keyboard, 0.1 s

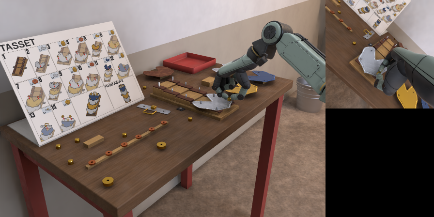R 220 445 989, 0 100 0, -86 0 51, 1, tips 22 41 128, 25 67 131, 8 54 76, -14 52 67. Base. Camera 1277, 0 43 90, 100 1 0

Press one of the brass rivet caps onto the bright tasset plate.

> x1
